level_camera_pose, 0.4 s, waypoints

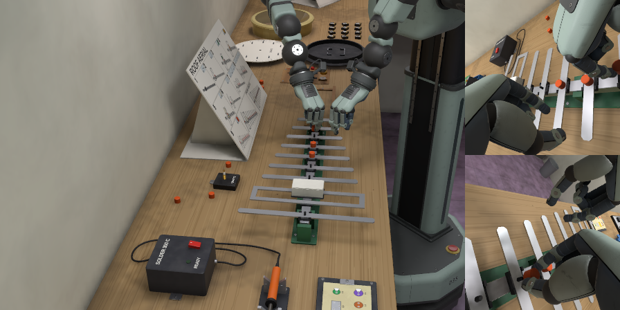R 185 747 1399, 0 100 1, 34 0 -94, 3, tips 14 28 105, 14 50 106, 5 38 53, -9 36 47. L 245 716 1323, 0 100 0, 82 0 57, 14, tips 13 -21 104, 13 -58 105, 5 -37 62, -8 -34 56. Base. Camera 1638, -2 51 86, 100 5 0
R546687600500600501534500406003t500500500i500500500m500500500r500500500 L561679581500600500582500557014t500500500i500500500m500500500r500500500 B500500500

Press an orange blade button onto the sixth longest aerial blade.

R546688600500600499534500406000t501510497i501490497 Lr500500499
